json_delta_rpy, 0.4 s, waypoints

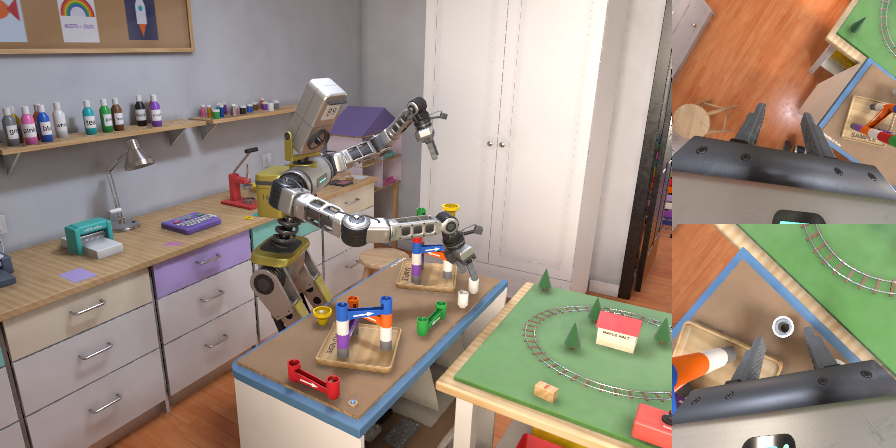R 655 -138 84, 36 27 -89, 60 -80 0, 54. L 481 338 382, 36 10 -93, 5 -99 -9, 50. Base. Camera 699 -1779 780, -28 91 -31, 96 28 -2

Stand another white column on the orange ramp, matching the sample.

{"right": {"position": {"x": 17.9, "y": 14.1, "z": -45.3}, "rotation": {"roll": 0.0, "pitch": 0.0, "yaw": -0.1}}, "left": {"position": {"x": -0.2, "y": -0.1, "z": 0.0}}, "base": {"forward": 0.0, "left": -0.1, "turn_left": 0.0}}
